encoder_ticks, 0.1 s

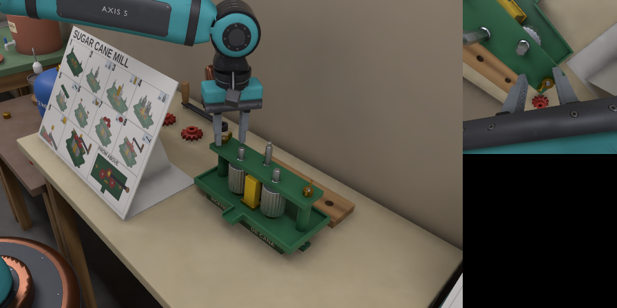R joints 31 3 97 0 79 -98, 601 -328 147, 1 0 -100, -92 39 -1, 39. Base. Camera 172 -875 591, 51 64 -57, 80 -60 4
2404,2086,3156,2049,2943,931,39,0,0,2048

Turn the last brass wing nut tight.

2375,2082,3161,2049,2948,943,40,0,0,2048
